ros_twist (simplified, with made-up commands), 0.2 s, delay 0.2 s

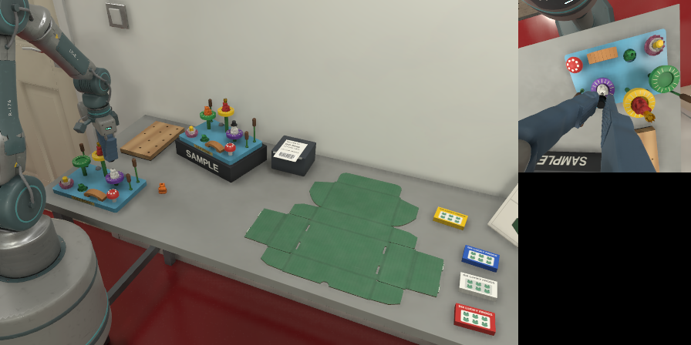R 423 83 125, 1 1 -100, 47 88 1, 11. Base. Camera -438 -874 901, 73 37 -57, 45 -89 -1

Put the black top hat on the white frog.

twist: {linear: {x: 0.008, y: 0.004, z: -0.058}, angular: {x: 0.00, y: 0.00, z: 0.00}}
gripper: {position: 0.010}
cmd_vel: {linear: {x: 0.000, y: 0.000}, angular: {z: 0.00}}
